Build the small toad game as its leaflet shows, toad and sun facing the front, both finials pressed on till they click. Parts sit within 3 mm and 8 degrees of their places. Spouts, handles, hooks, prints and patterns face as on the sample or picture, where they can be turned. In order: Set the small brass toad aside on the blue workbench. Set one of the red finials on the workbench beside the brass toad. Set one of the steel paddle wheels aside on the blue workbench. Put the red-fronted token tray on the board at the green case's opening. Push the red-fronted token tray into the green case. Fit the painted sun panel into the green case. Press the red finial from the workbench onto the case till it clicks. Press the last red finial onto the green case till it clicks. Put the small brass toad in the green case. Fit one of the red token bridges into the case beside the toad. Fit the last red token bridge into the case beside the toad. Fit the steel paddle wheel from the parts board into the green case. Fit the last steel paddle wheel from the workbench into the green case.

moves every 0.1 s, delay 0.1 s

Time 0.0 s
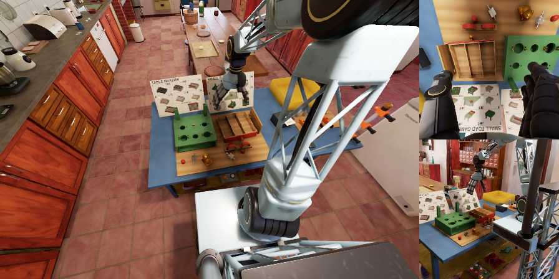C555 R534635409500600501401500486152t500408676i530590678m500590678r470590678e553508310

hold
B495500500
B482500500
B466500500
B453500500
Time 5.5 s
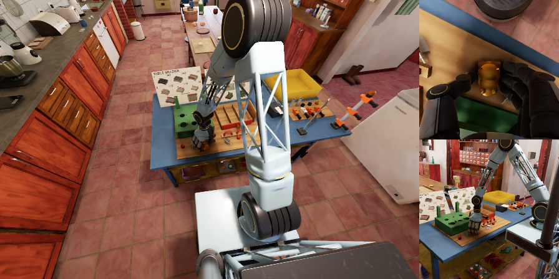C555 R496705383500600500416499445053t500461676i530537678m500537678r470537678e530531346

Rt500505500i500495500m500495500r500495500
Rt500505500i500495500m500495500r500495500
Rt500505500i500495500m500495500r500495500
Rt500505500i500495500m500495500r500495500
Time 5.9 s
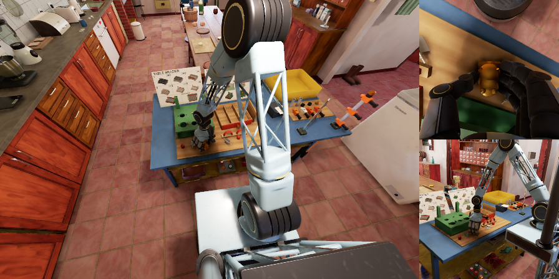C555 R496705383500600500416499445041t500467676i530531678m500531678r470531678e530531346

Rt500505500i500495500m500495500r500495500
Rt500499500i500495500m500501500r500495500
Rt500499500i500501500m500501500r500495500
Rt500509498i500497499m500496499r500497499
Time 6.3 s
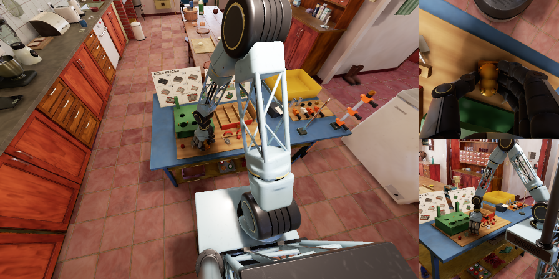C555 R496705383499600500416499445036t500469676i530526678m500528678r470526678e530531346

Rt500517495i500493498m500491498r500494498
Rt500524492i500489497m500488497r500490497
R500499500t500522492r500489496
R499490500t500522492i500487496m500489497r500488496
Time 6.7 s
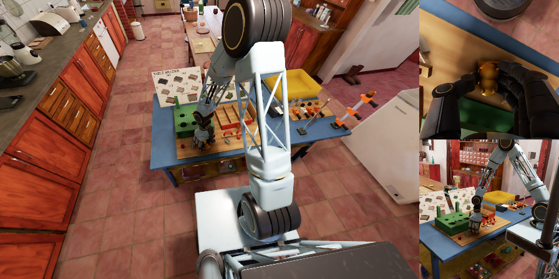C555 R496705383499600500416499445033t500470676i530526678m500527678r470525678e530531346

R496481499i500489497m500488497
R481473496i500496499m500482495r500490497
R464473493t500519493i500498500r500489497
R446479491
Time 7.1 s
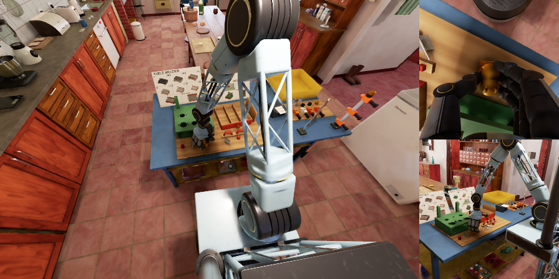C555 R494699383499600500416499445032t500474675i530516675m500529679r470524678e531528342

R437488490
R433495488e460507493
R432497488
R433498488
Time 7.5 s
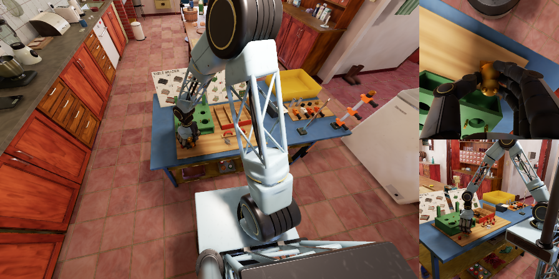C555 R470693378500600500416500445032t500474675i530516676m500529679r470524678e519527337

R435501489
R439510489
R445519490
R464525494
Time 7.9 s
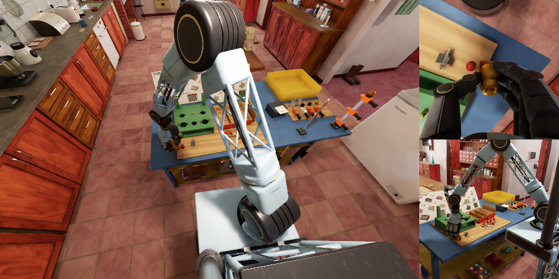C555 R443695373500600499416500445032t500474675i530516676m500529679r470524678e503534337

R483526497
R497520499501500501500m500481494
R501513500
R501507501
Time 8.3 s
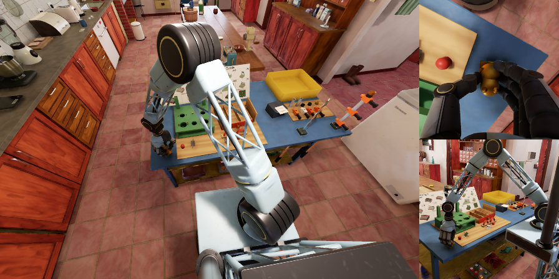C555 R433705371500600500416500445032t500474675i530516676m500529679r470524678e493542339

R501504501
hold
hold
R501501499
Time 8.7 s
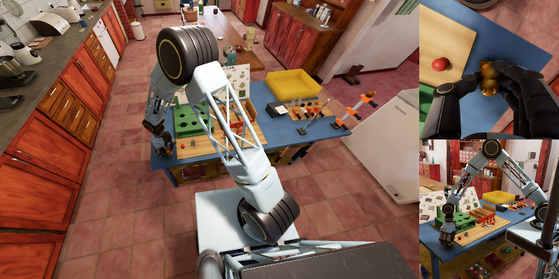C555 R433707372499600500416499445031t500474675i530516676m500529679r470524678e492543340

hold
R501502499t500514496m500486496r500493498
Rt500505499i500499500m500495499r500498500
R501501500t500500499i500501500m500501500r500501500
Rt500500499
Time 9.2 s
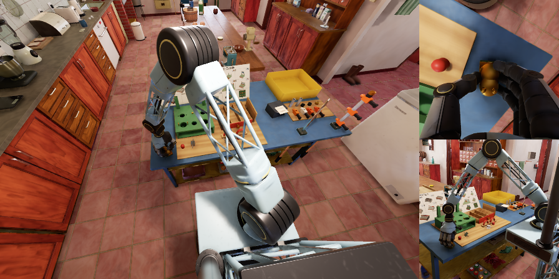C555 R433707372499600500416499445032t500473676i530516675m500528679r470524678e492543341

R500499500t500500499i500502500m500501500r500501500
R500492499t500500499i500502500m500501500r500501500
R501483500500501500500t500498500i500504500m500503500r500504500
R506471502500504500500t500493500i500510501m500506500r500508500
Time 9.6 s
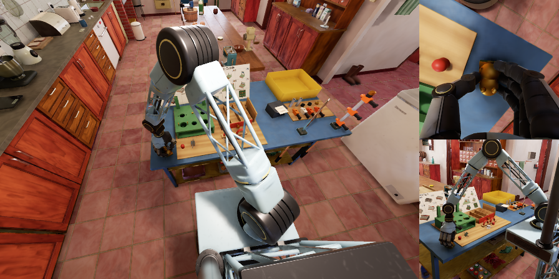C555 R433707372500600500416500445036t500471675i530518675m500530679r470525678e493543340

R514465506500506499500t500490501i500515502m500507500r500510500
R529470511500508499500t500493501i500513502m500504500
R543481516500509500500i500509502m500501500r500504500
R549494519500509500500i500505501m500499499
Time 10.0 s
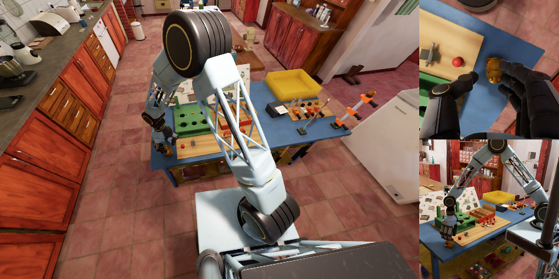C555 R439694374500600500413500451049t500464676i530530677m500536679r470534678e500534336

R543503517500508499500
R528510511500506499500
R516513506
R507512503500502500500
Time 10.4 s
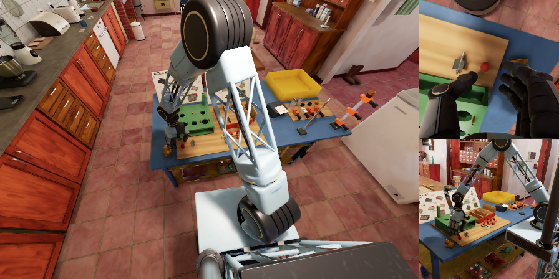C555 R456694380500600500408500462049t500463676i530535678m500535678r470535678e509532337

R502510500
R500507499
R500504499
hold
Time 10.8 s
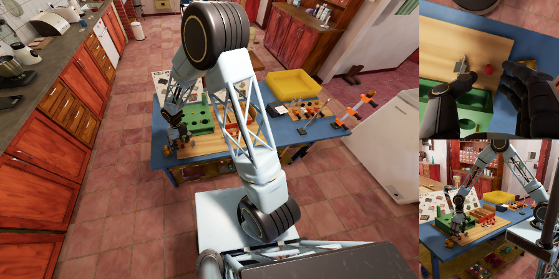C555 R457699381500600500407500463049t500463676i530535678m500535678r470535678e508534340

R500500500
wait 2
Rt500502500i500498500m500499500r500498500
Rt500506500i500495500m500495500r500495500
hold
Ri500495500r500495500
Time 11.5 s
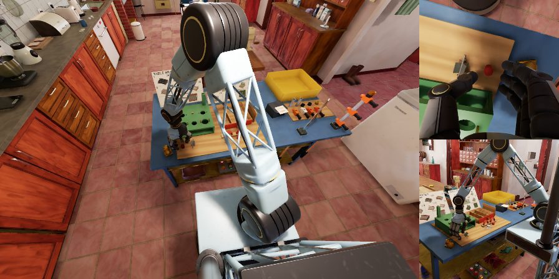C555 R457699381500600500407500463047t500464676i530534678m500534678r470534678e508534340

Rt500502499i500499500m500499500r500499500
Rt500505499i500497500m500498500r500497500
R500501500t500501500i500499500r500499500
R500507501
R501513502
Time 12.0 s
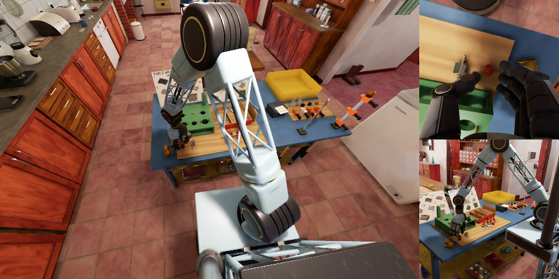C555 R457699381500600500407500463036t500470675i530529678m500530678r470529678e507534340

R501517502499501500500t500499500
R501516501
R500510500
hold
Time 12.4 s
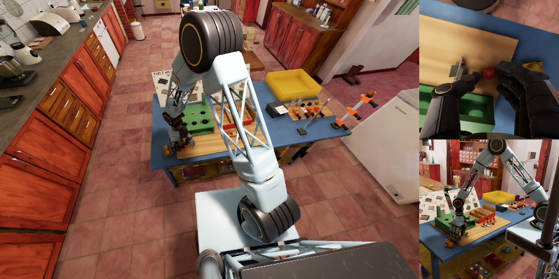C555 R458705382500600499407500464036t500469676i530529678m500529678r470529678e505538343

hold
hold
Rt500501500i500498500m500499500r500498500
Rt500505500i500495500m500496500r500495500
Rt500508500i500492500m500492500r500491500
